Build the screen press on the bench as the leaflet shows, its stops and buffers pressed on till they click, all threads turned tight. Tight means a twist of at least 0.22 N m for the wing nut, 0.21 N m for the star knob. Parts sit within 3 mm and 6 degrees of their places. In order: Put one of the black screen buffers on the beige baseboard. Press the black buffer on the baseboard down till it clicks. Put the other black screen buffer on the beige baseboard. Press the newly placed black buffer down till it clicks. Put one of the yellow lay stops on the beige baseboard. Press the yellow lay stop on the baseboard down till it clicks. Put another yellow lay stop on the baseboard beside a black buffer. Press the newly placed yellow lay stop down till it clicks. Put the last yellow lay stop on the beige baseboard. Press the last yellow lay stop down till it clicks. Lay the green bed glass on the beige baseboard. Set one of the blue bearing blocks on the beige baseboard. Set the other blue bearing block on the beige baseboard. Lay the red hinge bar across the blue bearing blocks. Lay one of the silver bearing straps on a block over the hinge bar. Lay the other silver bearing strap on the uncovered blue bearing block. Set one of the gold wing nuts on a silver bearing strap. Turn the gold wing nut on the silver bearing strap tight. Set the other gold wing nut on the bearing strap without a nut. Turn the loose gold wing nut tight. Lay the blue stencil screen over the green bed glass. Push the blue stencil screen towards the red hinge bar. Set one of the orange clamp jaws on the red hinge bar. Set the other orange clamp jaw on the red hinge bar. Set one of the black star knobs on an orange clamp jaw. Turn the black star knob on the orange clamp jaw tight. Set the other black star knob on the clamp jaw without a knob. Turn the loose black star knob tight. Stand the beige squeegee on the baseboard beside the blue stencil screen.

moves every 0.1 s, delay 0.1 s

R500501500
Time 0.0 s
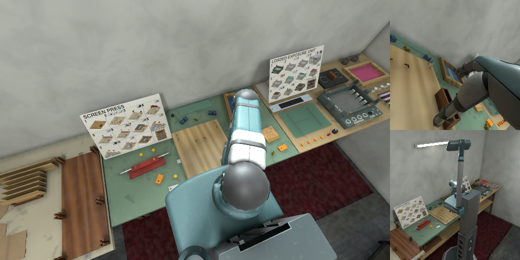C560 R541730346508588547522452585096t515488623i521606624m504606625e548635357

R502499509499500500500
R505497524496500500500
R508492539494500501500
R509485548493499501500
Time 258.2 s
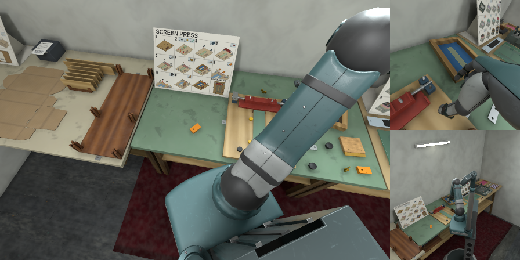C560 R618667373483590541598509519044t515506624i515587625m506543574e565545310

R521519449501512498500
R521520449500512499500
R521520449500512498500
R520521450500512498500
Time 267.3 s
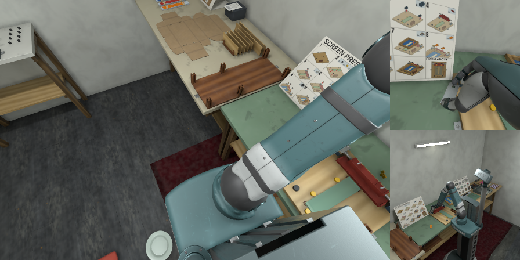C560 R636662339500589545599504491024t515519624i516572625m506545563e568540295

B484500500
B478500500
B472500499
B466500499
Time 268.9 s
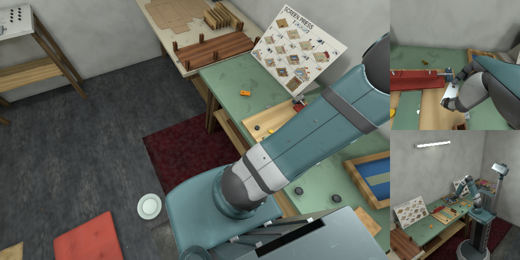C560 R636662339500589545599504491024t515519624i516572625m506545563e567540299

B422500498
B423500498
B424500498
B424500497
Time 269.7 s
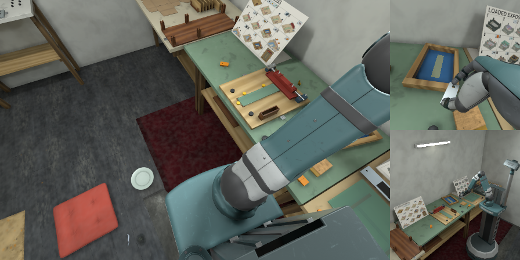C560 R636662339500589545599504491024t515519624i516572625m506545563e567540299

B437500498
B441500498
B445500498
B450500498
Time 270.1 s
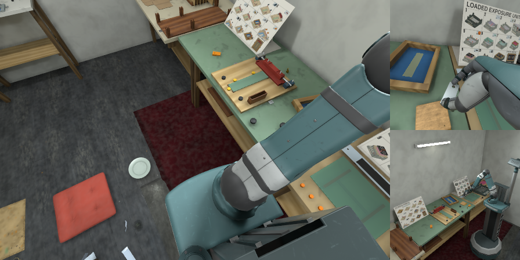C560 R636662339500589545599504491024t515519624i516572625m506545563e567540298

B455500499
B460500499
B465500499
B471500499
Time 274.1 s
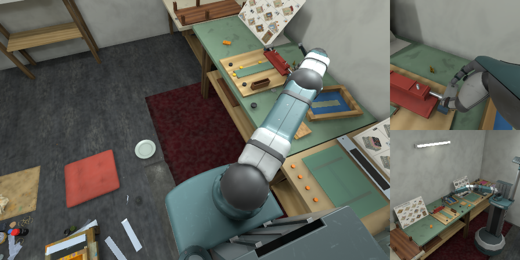C560 R643673450479587544594505534024t515519624i518572625m506545563e579601344

Rt502527492i501474491
Rt501519496i499481495m500500499
Rt501513497i499488497
hold
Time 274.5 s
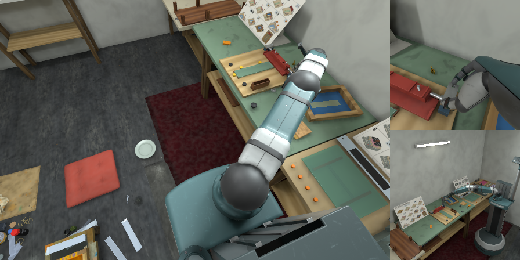C560 R644674450480587545594504535024t515519624i516572625m506545562e579603345

hold
Rt501513498
R500502500
R499506500501501501500
R499510500
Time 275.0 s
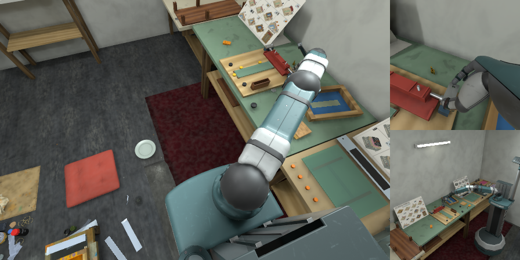C560 R644674450480587545594504534024t515519624i516572625m506545562e579603345

R499508500501501500500
R500504499
hold
R500501500
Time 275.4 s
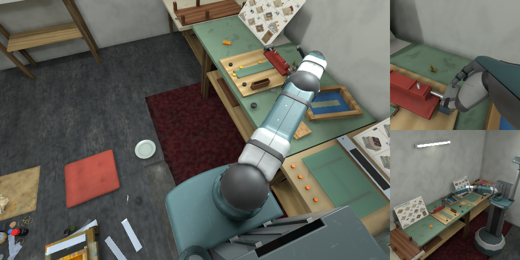C560 R643676450480586546594504533024t515519624i516572625m506545562e579604345

hold
hold
R500502500
R500503501
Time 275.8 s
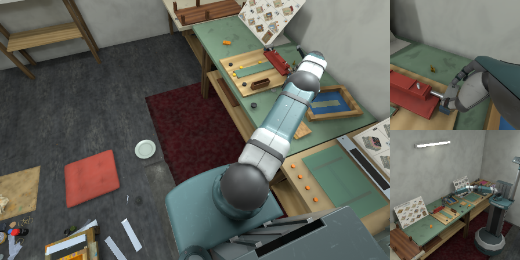C560 R643676450480586546594504533024t515519624i516572625m506545562e579604345

hold
hold
R500501500500500500500
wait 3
R501505499
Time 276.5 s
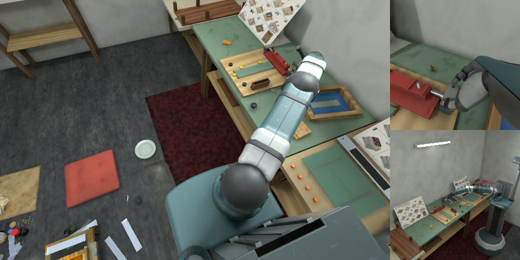C560 R643677450480586546594504533024t515519624i516572625m506545562e579605345

R501509499
R501510499
R500508499
R500505499
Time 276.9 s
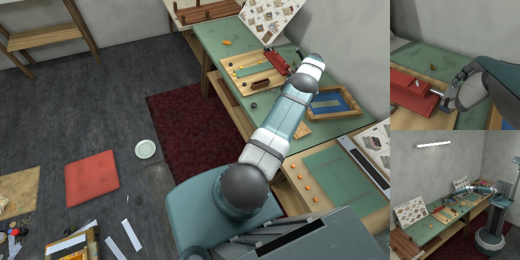C560 R643679450480586546594504533024t515519624i516572625m506545562e579606345

hold
R501502500
hold
hold
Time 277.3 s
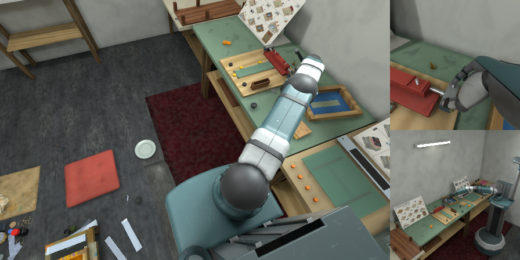C560 R643680450480586546594504533024t515519624i516572625m506545562e579607345

Rt501515497i501486497m500500501
Rt500509498i500493498m500499503
Rt500499500i500504500m500498507
Rt500491500i499512500m500499507
Rt500490500i499514501m500500506
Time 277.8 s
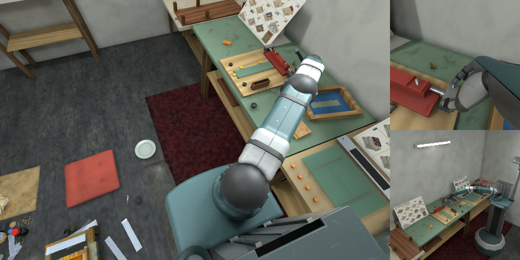C560 R644680450480586546594504533024t516518624i516572625m506543567e580607345

Ri499511500m500500506
Ri500504500
Rt500499500i500500499m500500503
Ri500499500
hold
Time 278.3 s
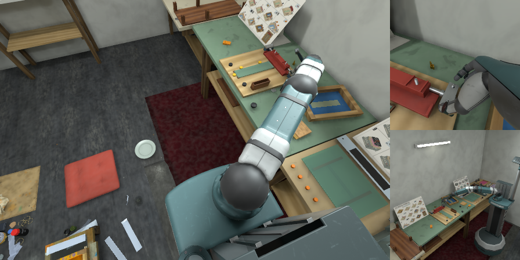C560 R644680450480586546594504533040t515509624i515584625m506543574e579607345

R500500499
R501496497
R503492494500501500500
R503490492
R503490492500501500500
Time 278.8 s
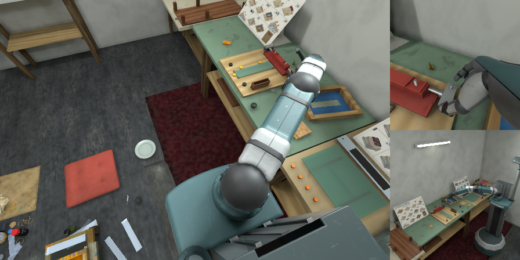C560 R644679449480586546594504533040t515509624i515584625m506543574e580604345

R502494495
hold
hold
R500501500
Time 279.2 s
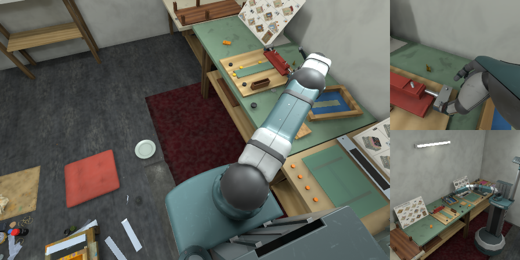C560 R645676447481586547595504532040t515509624i515584625m506543574e580599344

R499500499t500506500i500494500
R497498495499499500500t500512500i500488500
R493495489498498499500i500488500
R486496476496495497500t500510500i500488500
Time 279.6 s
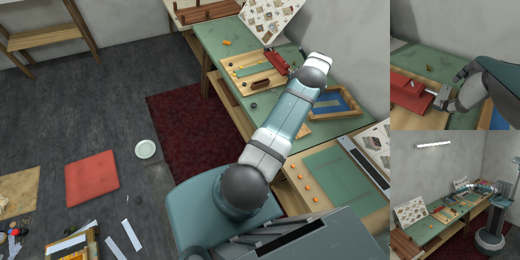C560 R644675445481587546594504533029t515516624i515576625m506543574e580598343

R479499463495493495500t500508500i500495500
R474501456493492494500t500502500i500496500
R472502454493491495500t500503500i500498500
R471504454492491495500t500502499i500496499
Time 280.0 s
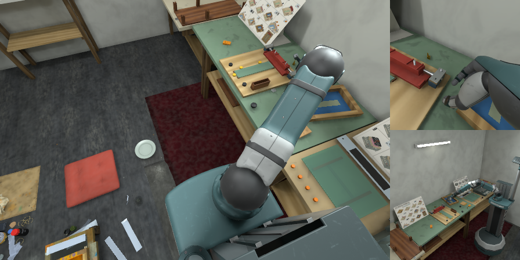C560 R635674430483591538591500542017t515524625i515569625m506543574e577580339

R471505453492491495500t500509498i501490498m500500498
R471505453492491495500t500503499i500497499m500501500
R471505454492491495500t501507499i501494499m500500498
R471505454492490495500t500497501i499505501m500500501
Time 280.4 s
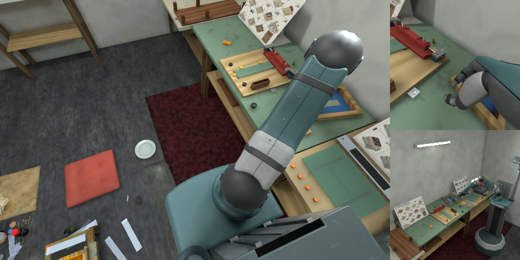C560 R624675410487596526585497553009t515529623i516563624m506544573e572565331

R471506454492490495500
R471506454492491495500
R471507453493491495500
R472507453493491495500
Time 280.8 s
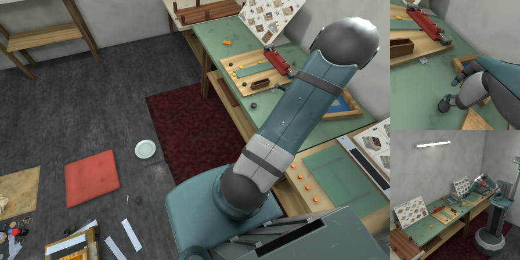C560 R612677390492599515577497564013t515527624i515566625m506543574e568555324

R472507454492491496500
R473508456492491496500
R474509459493492496500
R480509467495493497500
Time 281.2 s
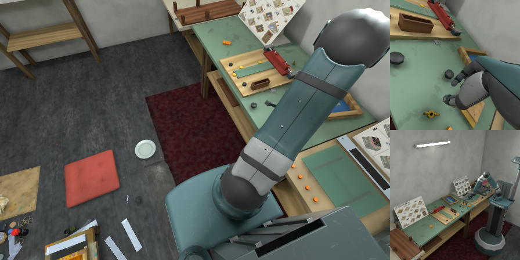C560 R601680370498600505568498573013t515527624i515567625m506543574e564548318

R486508477496495498500
R493505489
hold
R500502500
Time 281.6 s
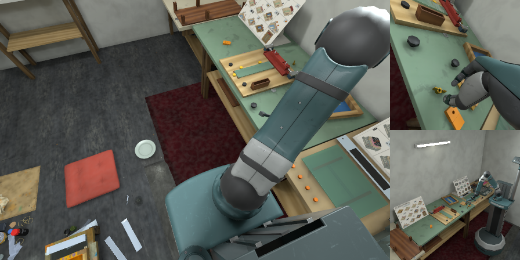C560 R596682362500600500564500577013t515527624i515567625m506543574e563547316

hold
hold
hold
R498507504500499500500
R496514507500498500500
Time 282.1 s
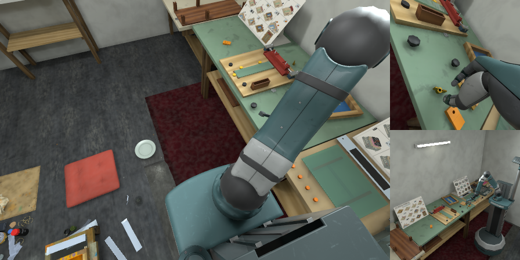C560 R596682362500600500564500577013t515527624i515567625m506543574e563547316

R497518507500498500500
R498517505
R499515502
R499513501
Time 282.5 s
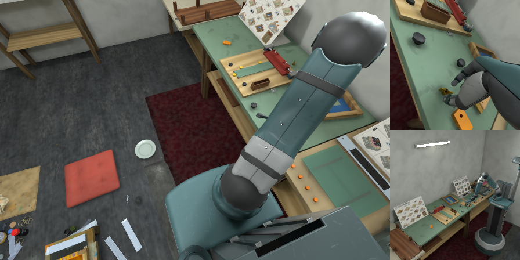C560 R595688364500600500562500579013t515527624i515567625m506543574e566552321

R500509500
hold
hold
hold
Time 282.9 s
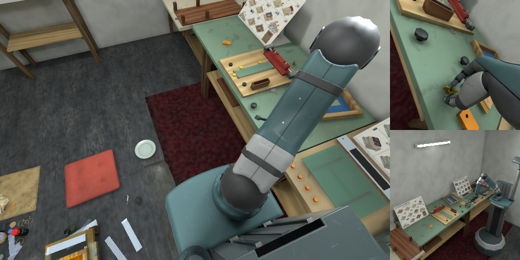C560 R595692365500600500562500579013t515527624i515567625m506543574e568554324

Rt500505500i500496500
hold
Ri500496500
Rt499504500i500496500
Ri500496500
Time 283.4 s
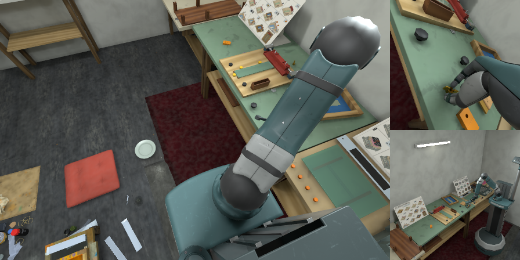C560 R595692365500600500562500579007t515531624i515563625m506543574e568554324

Rt500503500i501496500
Rt500504500i500495500
Rt500502500i500501500
Rt500503499i500497499m500500499
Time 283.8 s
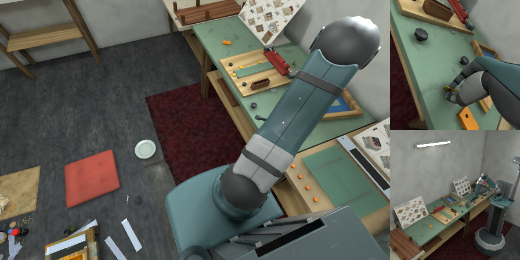C560 R595692365500600500562500579003t515534624i516560626m506543574e568554324

Rt501504498i501495498m500500497
Rt501505498i501493498
Rm500500497
Ri501495499m500500497
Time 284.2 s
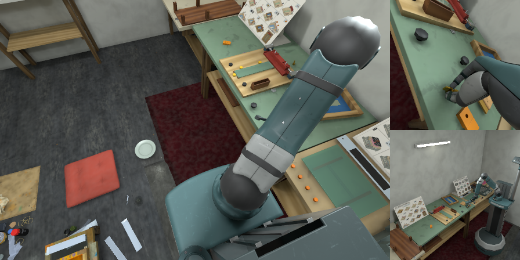C560 R595692365500600500562500579002t515534624i516559625m506544572e568554324

Rm500500497
Rm500500497
R500496500
R500487500
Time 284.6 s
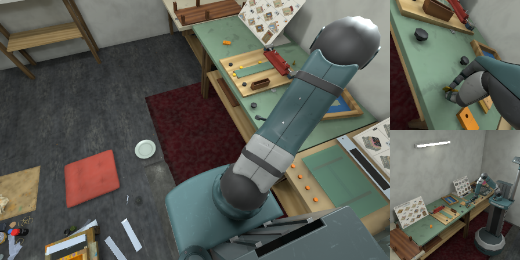C560 R595692365500600500562500579002t515534624i516558625m506544568e568554324

R499476500
R500467500
R500460500
R500456500
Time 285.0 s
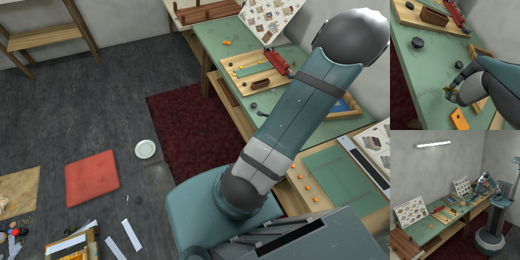C560 R595682365500600500562500579002t515534624i516558626m506544568e563547318

R500458501
R500467500
R500480500
R500492500
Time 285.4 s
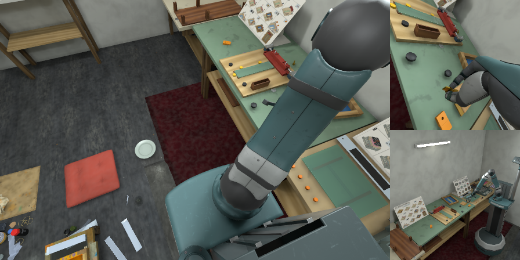C560 R595665365500600500562500579002t515534624i516558626m506544567e553537305

R500499501
hold
hold
B500500495
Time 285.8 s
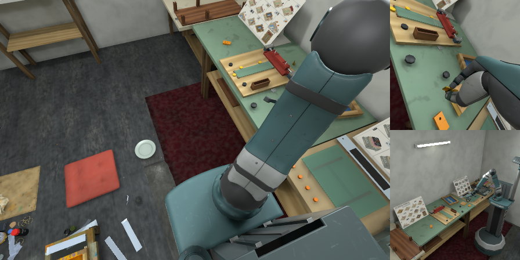C560 R595663365500600500562500579002t515534624i516558626m506544567e552536303

B500500481
R501501499 B500500463
B500500449
B500500446
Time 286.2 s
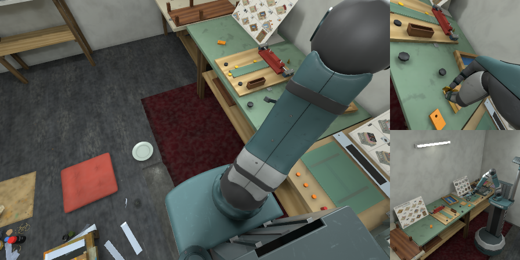C560 R595663365500600500562500579002t515534624i516558626m506544567e552536303

B500500455
B500500473
hold
R499501500
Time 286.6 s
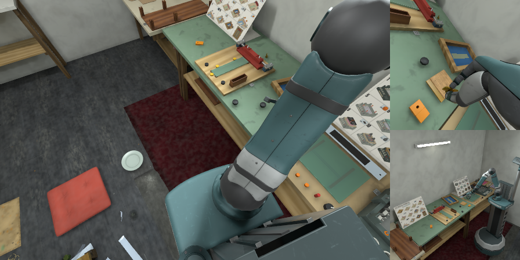C560 R595663365500600500562500578002t515534624i516558626m506544567e551536303

hold
hold
hold
hold
